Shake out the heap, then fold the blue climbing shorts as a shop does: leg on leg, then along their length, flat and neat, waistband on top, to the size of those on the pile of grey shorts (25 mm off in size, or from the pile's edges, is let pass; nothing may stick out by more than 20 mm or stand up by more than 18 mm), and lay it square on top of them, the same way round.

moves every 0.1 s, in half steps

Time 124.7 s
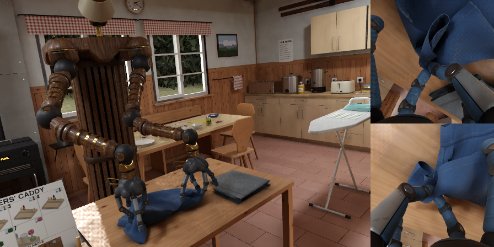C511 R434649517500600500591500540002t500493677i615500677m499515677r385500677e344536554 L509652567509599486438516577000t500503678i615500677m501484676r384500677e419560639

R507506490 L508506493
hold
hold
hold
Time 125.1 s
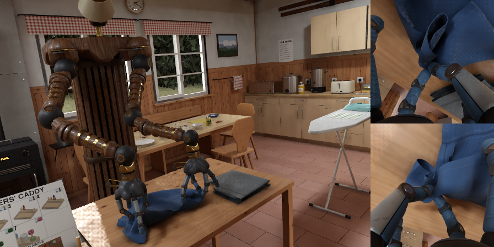C511 R434650516501600500591499540002t500493677i615500677m499515677r385500677e346537555 L509652566509599486438517577000t500503678i615500677m501484676r384500677e421560638

hold
hold
hold
hold
L499498502
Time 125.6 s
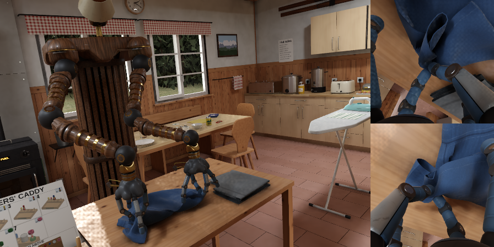C511 R434650516500600500591499540002t500493677i615500677m499515677r385500677e346537555 L509652566509599486438517577000t500503678i615500677m501484676r384500677e421560638

hold
hold
hold
Lt500472477i501500500m499538471r499500499
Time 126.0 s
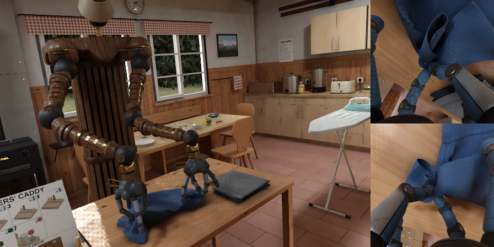C511 R434650516501600500591499540002t500493677i615500677m499515677r385500677e346537555 L509652566509599486438517577000t500503678i615500677m501484676r384500677e421560638

Lt500489488i509500496m499523483r491500495
Lt500518499i523500488m499493498r483500491
Lt500539501i522500487m499472503r478500487
Li516500489m499466505r480500487
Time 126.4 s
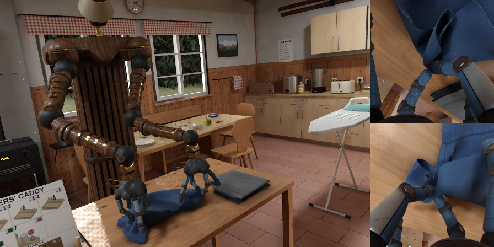C511 R434650516501600500591499540002t500493677i615500677m499515677r385500677e346537555 L509652566509599486438517577018t500518677i634500668m500480674r370500670e421560638

Lt500529502i512500491r486500489
Lt500511501i509500493m500489502r491500492
Lt500504500
Lm500501500r497500497
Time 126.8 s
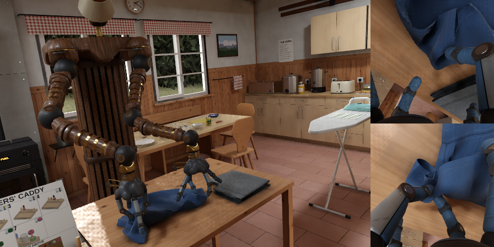C511 R434650516501600500591499540002t500493677i615500677m499515677r385500677e346537555 L509652566509599486438517577071t500545679i646500658m500454679r359500662e421560638

Lt500499500r497500497
Lr497500497
Lr497500497
Lr494500494
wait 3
L501496503
L503482504
L506466507
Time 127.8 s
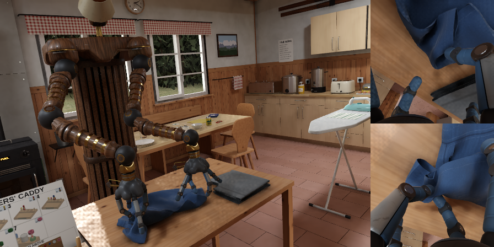C511 R434650516501600500591499540002t500493677i615500677m499515677r385500677e346537555 L509651566509599486438517577070t500545679i646500658m500455679r360500663e421560638

L509452509e499484484
L514442513502500501500e503478479
L514442522508500506500e515476478
L513448533514500509500e525476476
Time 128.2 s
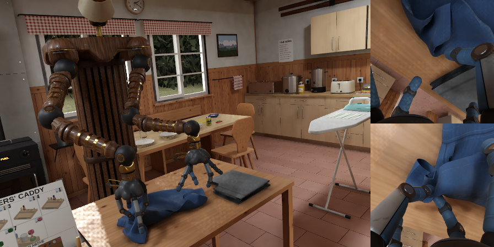C511 R434650516501600500591499540002t500493677i615500677m499515677r385500677e346537555 L511639569508599488438514577070t500545679i646500658m500455679r360500663e419556635

L513454544515500510500e524478478
L511458552515500510500
L507470550512500508500
L505480540508500506500
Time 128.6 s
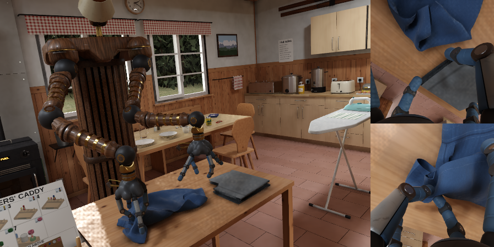C511 R434650516500600500591499540002t500493677i615500677m499515677r385500677e346537555 L514631579502600497438503578070t500545679i646500658m500455679r360500663e422554633

L502490523
hold
hold
hold
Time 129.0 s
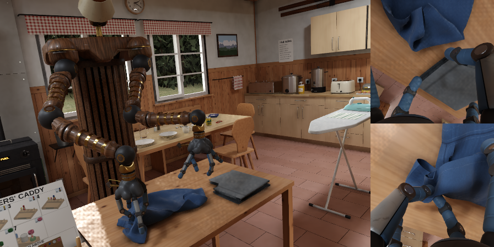C511 R434650516501600500591499540002t500493677i615500677m499515677r385500677e346537555 L514630581500600500438500578070t500545679i646500658m500455679r360500663e422554633

hold
L500498504
hold
L500498504500504500500
L502496505500506500500
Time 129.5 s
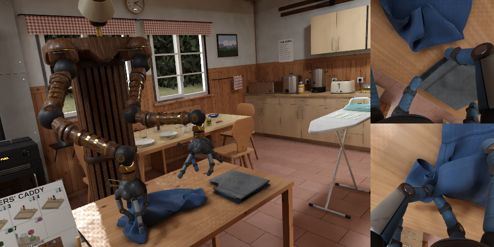C511 R434650516501600500591499540002t500493677i615500677m499515677r385500677e346537555 L514629582500600500439500579070t500545679i646500658m500455679r360500663e422554633

L501496507497506501500
L500496509497508501500e510510507
L502494510498510499500e512516512
L502492510498512499500e512514512
